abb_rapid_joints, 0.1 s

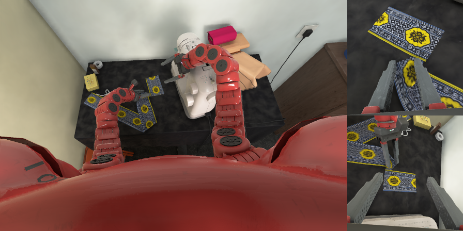R joints -11 13 16 19 73 -32 89, 651 5 214, 18 71 -68, 91 13 38, 80. L joints 0 7 10 17 53 -21 124, 659 140 19, 51 -44 -74, -65 -76 0, 32. Torso joints 753. Camera 143 -4 846, 39 -3 -92, -7 -100 0
T_ROB_R: MoveAbsJ [-11.1,12.9,16.1,19.0,72.7,-32.1,89.2], vmax, fine, tool0;
T_ROB_R: g_MoveTo 80.0;
T_ROB_L: MoveAbsJ [0.0,7.1,10.2,16.9,53.0,-21.3,123.6], vmax, fine, tool0;
T_ROB_L: g_MoveTo 31.8;
Set_torso [752.9];

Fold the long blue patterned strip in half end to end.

T_ROB_L: MoveAbsJ [-0.2,7.2,10.0,16.5,53.1,-20.9,122.4], vmax, fine, tool0;
